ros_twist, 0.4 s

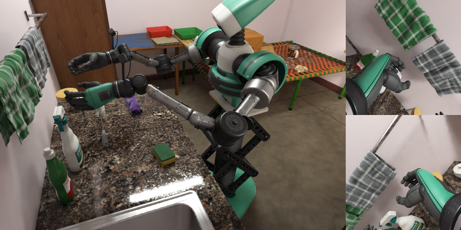R 720 -82 478, 70 71 -9, 71 -70 -8, 40, tips 15 19 124, 21 74 125, 4 74 125, -13 75 122, -28 77 109. L 724 115 474, 70 -71 -9, -70 -71 8, 40, tips 15 -20 124, 21 -75 126, 4 -74 126, -13 -75 122, -27 -77 109. Base. Camera 626 851 826, -27 -78 -57, -94 33 -1

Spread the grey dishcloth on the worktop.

right_twist: {linear: {x: 0.108, y: 0.010, z: 0.003}, angular: {x: 0.00, y: 0.03, z: 0.01}}
right_gripper: {position: 0.040}
right_thumb: {thumb_x: 0.000, thumb_y: 0.000, thumb_z: 0.000}
right_index: {index_x: 0.000, index_y: 0.000, index_z: 0.000}
right_middle: {middle_x: 0.000, middle_y: 0.000, middle_z: 0.000}
right_ring: {ring_x: 0.000, ring_y: 0.000, ring_z: 0.000}
right_little: {little_x: 0.000, little_y: 0.000, little_z: 0.000}
left_twist: {linear: {x: 0.110, y: -0.017, z: -0.002}, angular: {x: -0.01, y: 0.04, z: -0.01}}
left_gripper: {position: 0.039}
left_thumb: {thumb_x: 0.000, thumb_y: 0.000, thumb_z: 0.000}
left_index: {index_x: 0.000, index_y: 0.000, index_z: 0.000}
left_middle: {middle_x: 0.000, middle_y: 0.000, middle_z: 0.000}
left_ring: {ring_x: 0.000, ring_y: 0.000, ring_z: 0.000}
left_little: {little_x: 0.000, little_y: 0.000, little_z: 0.000}
cmd_vel: {linear: {x: 0.000, y: 0.000}, angular: {z: 0.000}}
